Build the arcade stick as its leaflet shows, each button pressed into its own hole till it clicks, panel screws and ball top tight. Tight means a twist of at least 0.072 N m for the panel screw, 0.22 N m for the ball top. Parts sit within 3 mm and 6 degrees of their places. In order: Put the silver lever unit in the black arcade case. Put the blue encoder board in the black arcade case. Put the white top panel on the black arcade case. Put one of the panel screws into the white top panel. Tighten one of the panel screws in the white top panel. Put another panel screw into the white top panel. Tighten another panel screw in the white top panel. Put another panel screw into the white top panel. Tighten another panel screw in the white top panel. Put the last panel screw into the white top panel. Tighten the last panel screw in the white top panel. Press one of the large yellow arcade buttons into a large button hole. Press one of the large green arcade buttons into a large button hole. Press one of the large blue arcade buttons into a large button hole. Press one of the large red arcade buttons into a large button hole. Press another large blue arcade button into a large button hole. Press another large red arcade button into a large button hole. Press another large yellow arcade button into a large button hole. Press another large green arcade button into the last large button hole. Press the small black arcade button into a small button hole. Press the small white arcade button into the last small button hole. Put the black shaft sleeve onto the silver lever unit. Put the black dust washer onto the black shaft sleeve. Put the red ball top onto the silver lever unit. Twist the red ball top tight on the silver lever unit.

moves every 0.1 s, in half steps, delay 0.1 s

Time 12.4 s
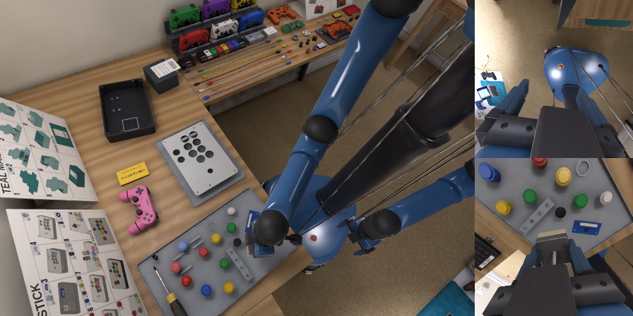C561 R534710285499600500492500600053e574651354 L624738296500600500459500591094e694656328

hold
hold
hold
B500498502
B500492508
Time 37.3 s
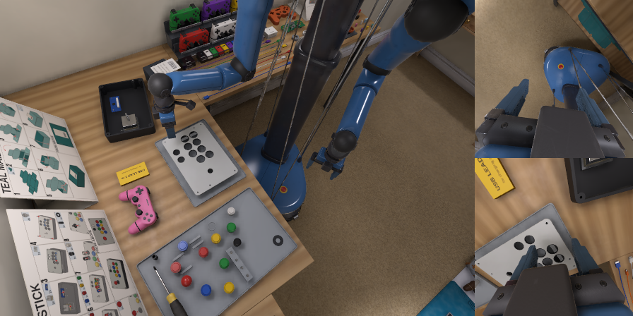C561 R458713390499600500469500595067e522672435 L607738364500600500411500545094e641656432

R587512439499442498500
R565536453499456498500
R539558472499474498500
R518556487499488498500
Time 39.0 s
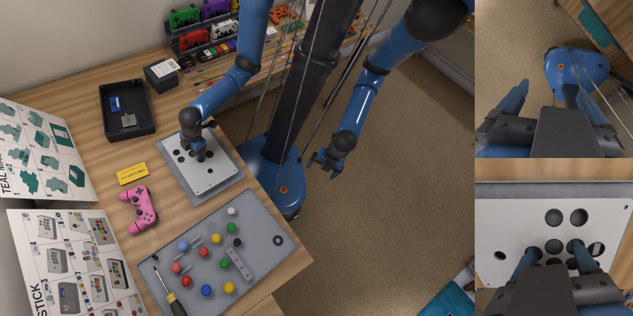C561 R478732376500600500430500571067e526671440 L607738364500600500411500545094e641656432

R500500500502500499486
hold
hold
hold
hold
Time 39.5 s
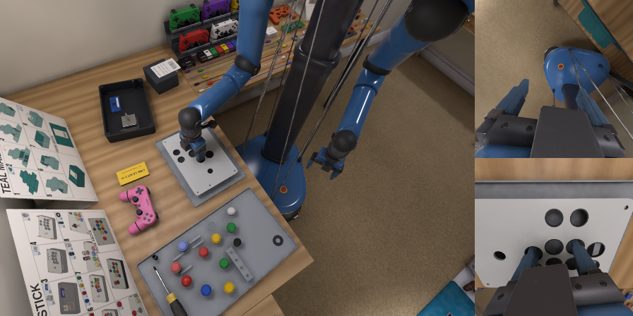C561 R478732376500600500430500571064e526671440 L607738364500600500411500545094e641656432

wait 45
R500496500
R500484500
R500466500
R500440500
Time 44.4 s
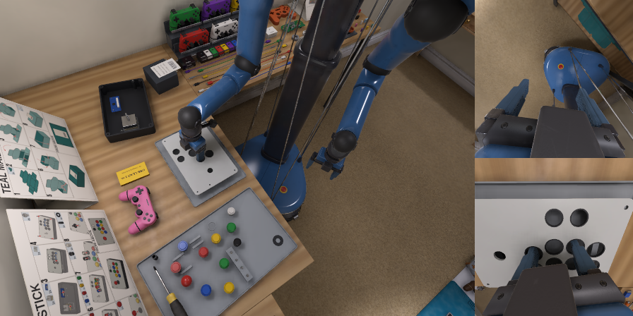C561 R478730376500600500430500571064e526671440 L607738364500600500411500545094e641656432

R500420500
R500428500
R500450500500500500500
R500474500
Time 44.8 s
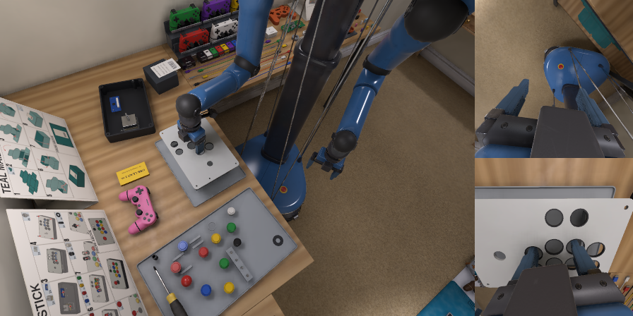C561 R478715376500600500429500571063e525671439 L607738364500600500411500545094e641656432

hold
hold
hold
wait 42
R488496510
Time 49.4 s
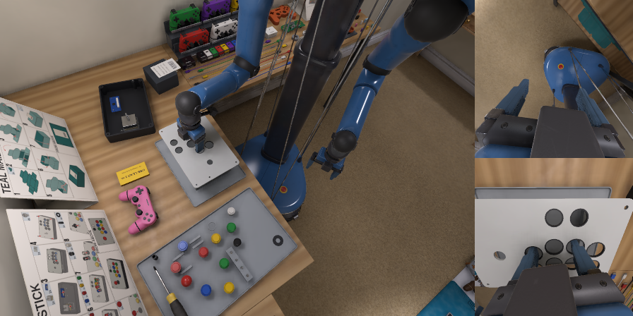C561 R478714376500600500429500571063e525671439 L607738364500600500411500545094e641656432

R470496523500502500500
R443498541500506500500
R420498557500508500500
R408498565500510500500
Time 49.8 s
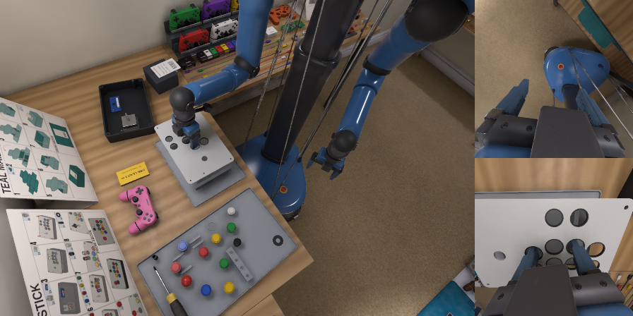C561 R471713381500600500431500572063e525671438 L607738364500600500411500545094e641656432

R405498567501510502500
R403498569501510502500
R402496570500510500500
R402496570500510500500
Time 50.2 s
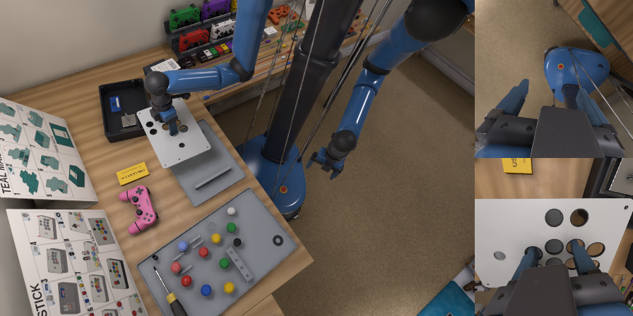C561 R450713396500600500436500577063e519671433 L607738364500600500411500545094e641656432

R402498570501510502500
R403498569501510502500
R403496569501510502500
R402496570501510502500
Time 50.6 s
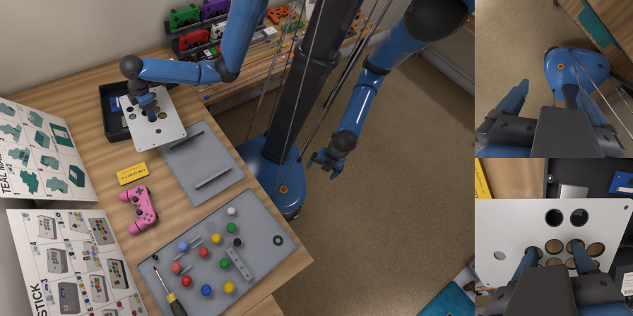C561 R429713411500600500442500582063e505670431 L607738364500600500411500545094e641656432

R402496570500510500500
R406496566500508500500
R413496561500508503500
R437502543500506503500
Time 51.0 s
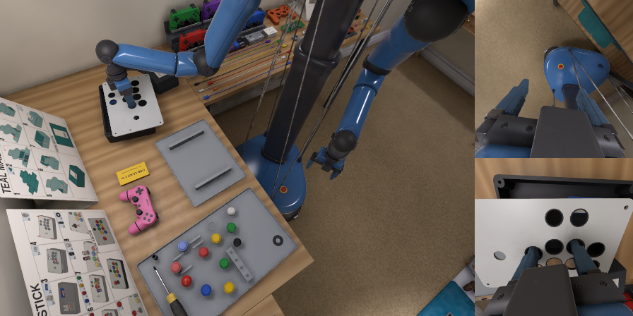C561 R408713426501600500448501586063e487664432 L607738364500600500411500545094e641656432

R464508523500504500500
R486506509
hold
R502496499
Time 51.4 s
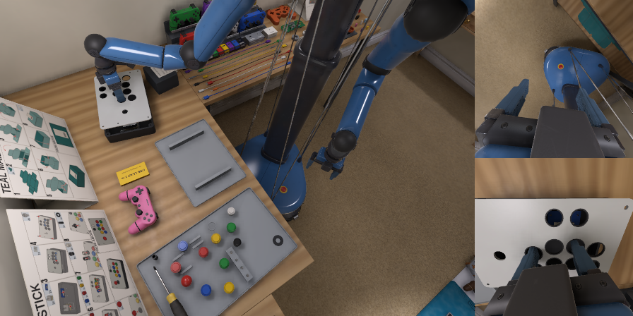C561 R398715433500600500451500587063e478660434 L607738364500600500411500545094e641656432

hold
hold
hold
hold
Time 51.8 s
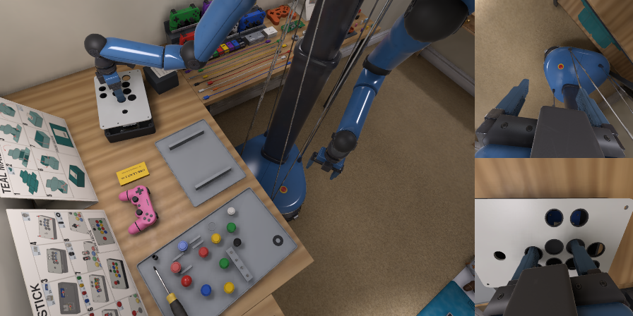C561 R398715433500600500451500587063e478660434 L607738364500600500411500545094e641656432

hold
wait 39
R500498500
R499502498
R499512498
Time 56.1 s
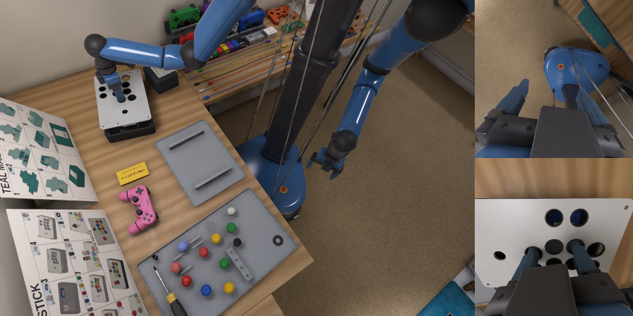C561 R398715433500600500451500587063e478660434 L607738364500600500411500545094e641656432

R500524500
R501534502
R500538500
R502530499
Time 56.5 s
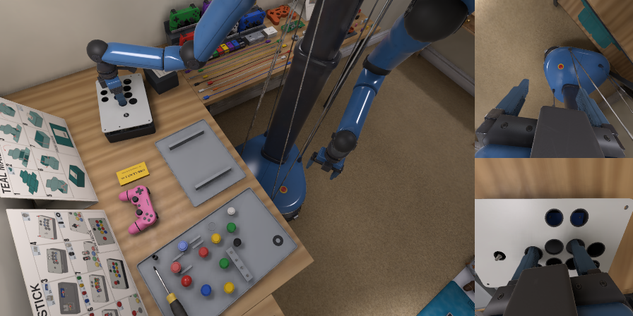C561 R398722433500600500451500587063e478660434 L607738364500600500411500545094e641656432

R502520499
R503516500
R500512500
R500506500498500501500
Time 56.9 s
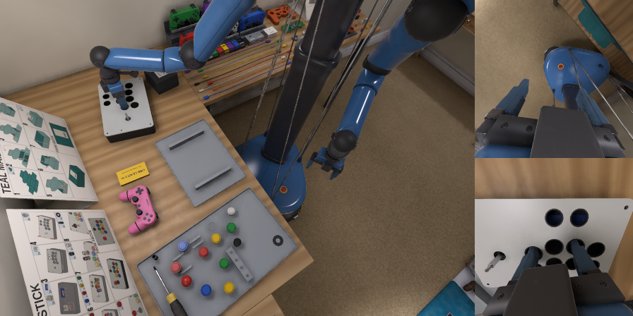C561 R398727433500600500451500587063e478660434 L607738364500600500411500545094e641656432

hold
hold
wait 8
R500502500500500500510
R500502500500500500504
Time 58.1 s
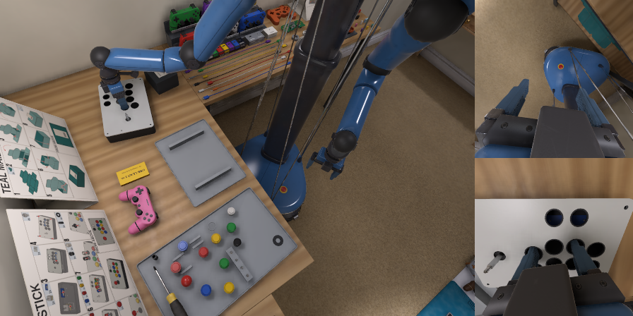C561 R398727432500600500451500587063e478660434 L607738364500600500411500545094e641656432

R500500500
R500492500
R500478500
R500456500
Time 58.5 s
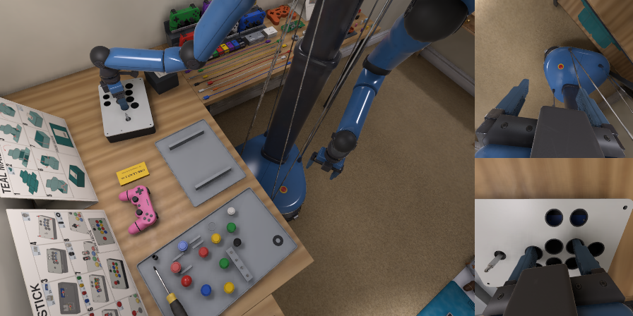C561 R398726433500600500451500587067e478660434 L607738364500600500411500545094e641656432

R502440499
R500446500
R500462500
R500480500
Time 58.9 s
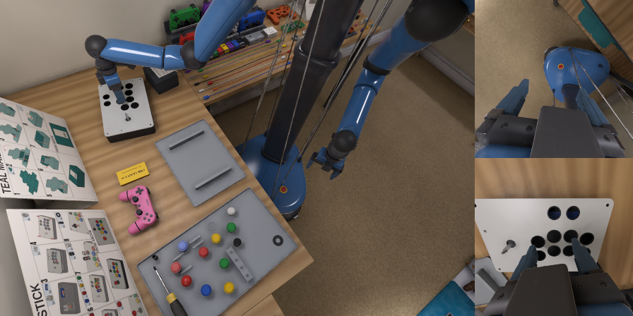C561 R398715432500600500451500587067e478660434 L607738364500600500411500545094e641656432

R500494500
hold
hold
hold
B504506501
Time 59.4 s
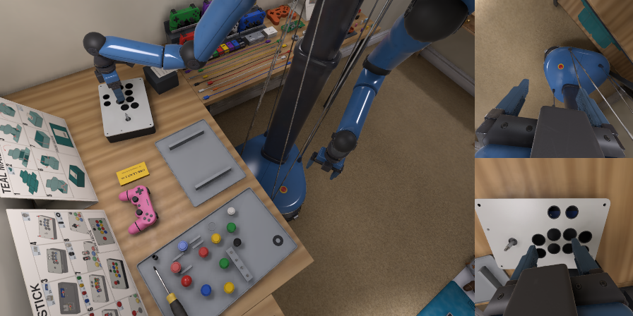C561 R398713432500600500451500587067e478660434 L607738364500600500411500545094e641656432

B510518500
B517532499
B521540499
B521541499
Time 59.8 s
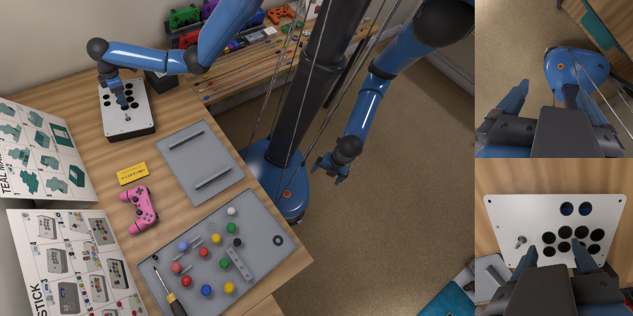C561 R404714425500600499451501587067e483660427 L613737356501600499411501545094e646656425

B517534499
B510520499
hold
hold
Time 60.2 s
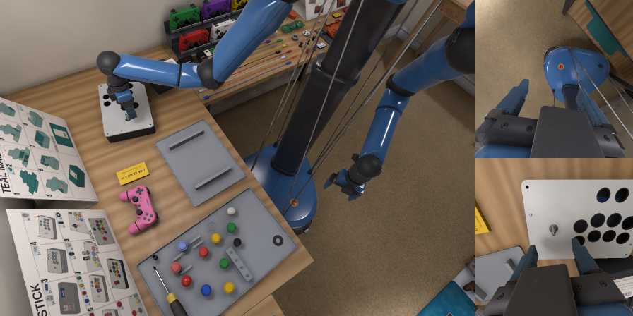C561 R414712411499600501451499587067e493660414 L623739342499600501411499545094e656656412

hold
hold
hold
hold
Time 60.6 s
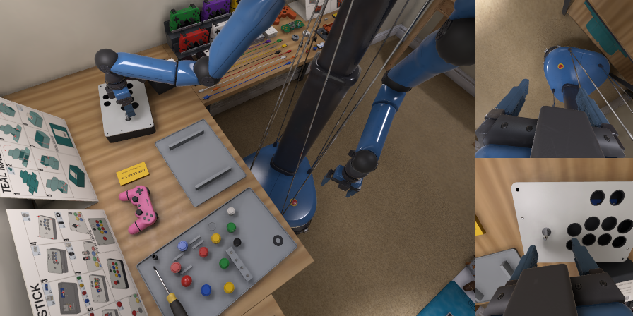C561 R412714414500600500451500587067e492660415 L621738345500600500411500545094e655656412

hold
hold
hold
hold
